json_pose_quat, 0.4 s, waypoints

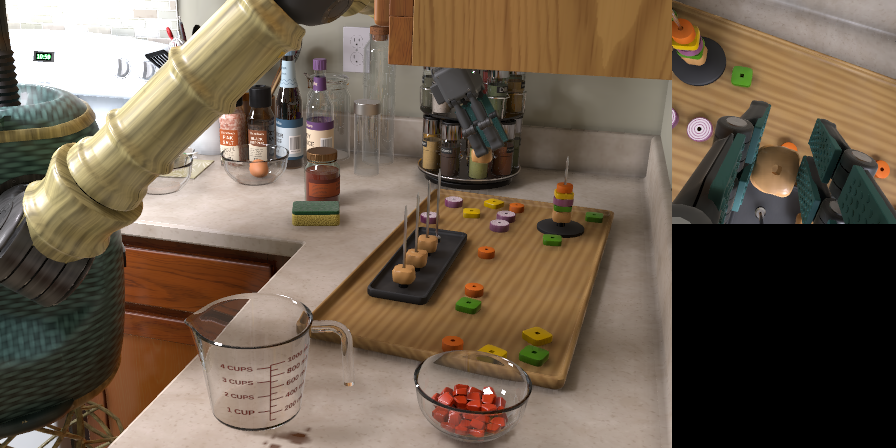R 826 -139 1128, 37 -34 -86, -68 -74 0, 32. Base. Camera 76 -1314 1490, 34 87 -36, 93 -37 0
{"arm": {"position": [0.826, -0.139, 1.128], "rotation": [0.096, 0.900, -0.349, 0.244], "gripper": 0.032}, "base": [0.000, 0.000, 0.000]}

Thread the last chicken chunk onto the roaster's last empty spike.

{"arm": {"position": [0.767, -0.104, 1.117], "gripper": 0.030}}
